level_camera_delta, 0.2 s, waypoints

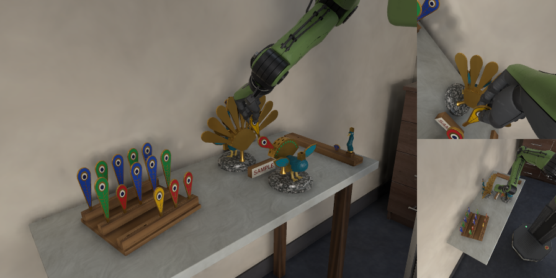R 109 304 912, 26 90 36, -63 -13 77, 0, tips 15 38 124, 24 53 126, 7 53 125, -10 37 62. Base. Camera 1317, -2 37 93, 100 6 0

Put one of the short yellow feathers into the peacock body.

R498500500500500500500t501510497i499495498m499495497r500500500 B497500486
